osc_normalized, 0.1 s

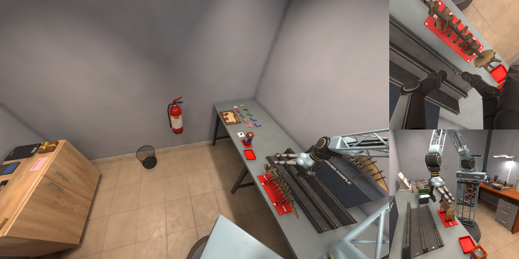R 694 -71 195, 0 7 -100, 11 99 7, 33, tips 0 -29 175, 30 122 159, 0 27 178, -30 124 157. Base. Camera 8 248 979, 59 39 -71, 55 -83 0

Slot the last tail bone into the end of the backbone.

[0.106, 0.029, -0.080, 0.002, 0.001, -0.161, 0.55, 0.000, 0.000, 0.000, 0.000, 0.000, 0.000, 0.000, 0.000, 0.000, 0.000, 0.000, 0.000, 0.000, 0.000, 0.000]
